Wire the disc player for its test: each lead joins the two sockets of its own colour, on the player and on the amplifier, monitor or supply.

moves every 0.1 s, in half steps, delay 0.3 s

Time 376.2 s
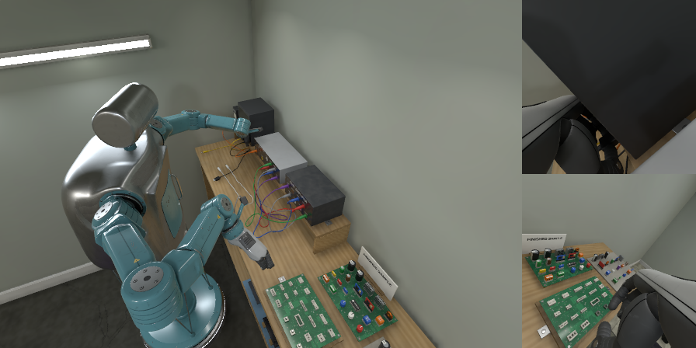C539 R490681369516598514568500427011t517528606i518566608m507543574e443622313 L470702569511598516534512407005t516466605i518439608m507455563e404658559

L503500499t500501500i500499500
L503500499t500502500i500499500
L500500500t500502499i500499499
L497490497t500504501i500498499e498484506
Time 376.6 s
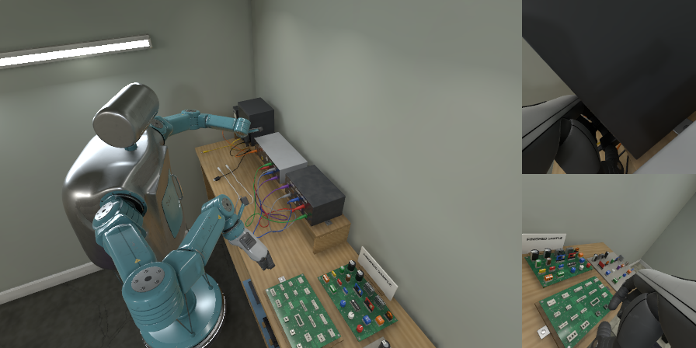C539 R491681369515598514568500426011t517528606i518566608m507543574e443622313 L470702569511598516534512407006t516467606i518437609m507455563e404658559

L490480492t500509502i499493499m500501505e496468511
L475476486t500508501i499492498m500502507e486454517
L460476481t501504500i500495499m500502507e477448518
L447470476i500499500m500500506e468438519
L437464473i500502500m500500505e463434517
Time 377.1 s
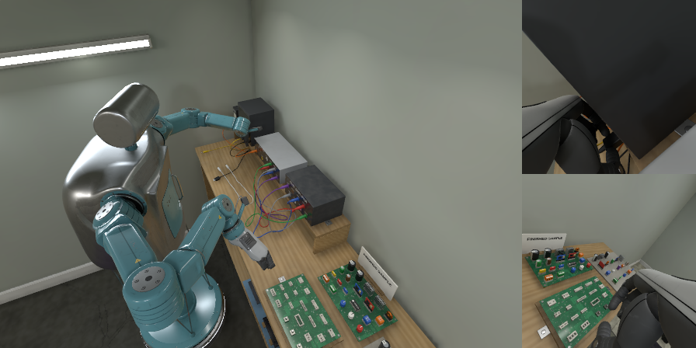C539 R491682369515598514568500426011t517528606i518566608m507543574e443623313 L469700568511598516534512407013t516472607i517433608m507455564e403655560

L442462477e464440514
L453464483i500501500e472448508
L461466485e477452505
L464464486
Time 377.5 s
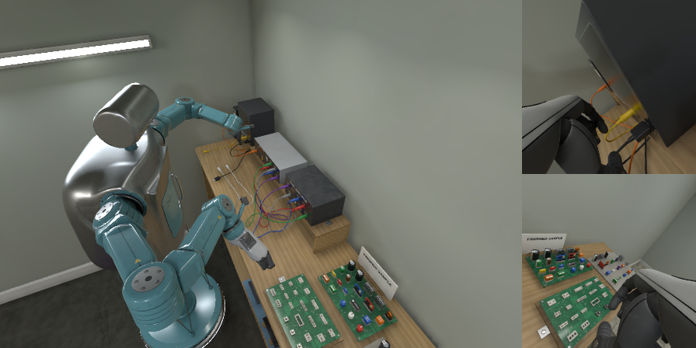C539 R491681369515598514568500427011t517528606i518566608m507543574e443622313 L459694563512598517534512407019t517476607i517429608m507456572e397643564

L466462487e478468503
L478472491
Re498502499 L490486497e494472498
hold
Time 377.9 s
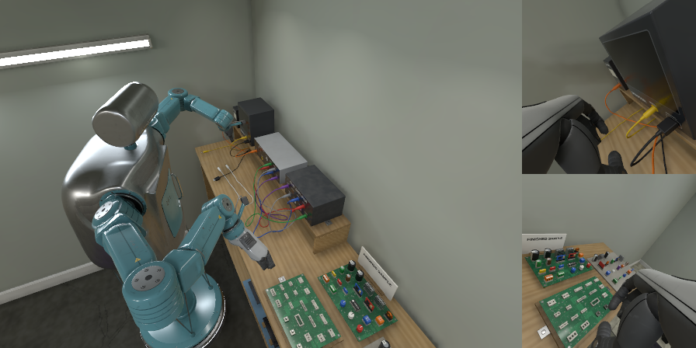C539 R491681369515598514568500427011t517528606i518566608m507543574e443622313 L450686560512598516534511407018t517476607i517430608m507457574e392633565

hold
hold
hold
L509494499499502497500
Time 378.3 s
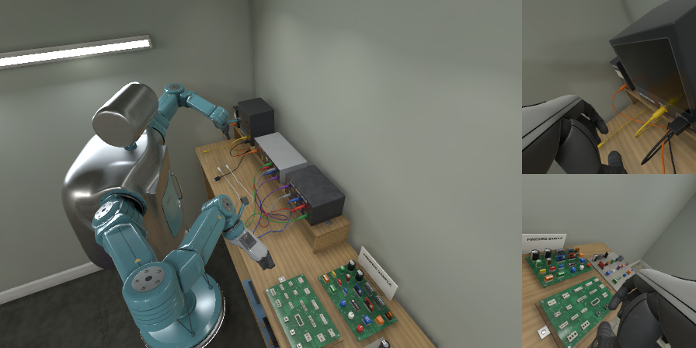C539 R491681369515598514568500427011t517528606i518566608m507543574e443622313 L446682559512598516534511407018t517476607i517430608m507457574e390628565

L525486494497504491500
L547472486495508484500
L570458479493514477500
L590440468492520468500
